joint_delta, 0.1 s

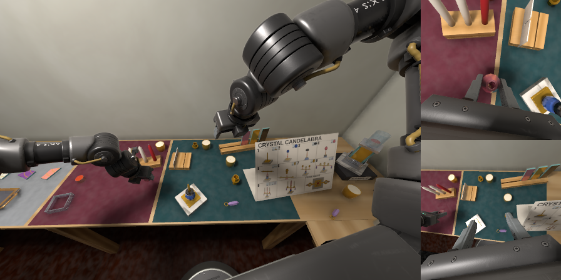R joints 135 25 -108 136 -70 2 16, 467 -164 1214, 48 3 -88, 7 -100 0, 64. L joints 93 28 -116 105 -54 -19 -36, 561 178 934, 32 -11 -94, -33 -94 0, 37. Torso joints 814. Base. Camera 131 -20 1516, 71 -18 -68, -25 -97 0

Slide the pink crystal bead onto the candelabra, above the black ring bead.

R495498495503503490503500 L516446518548454489588495 T506 B500500500
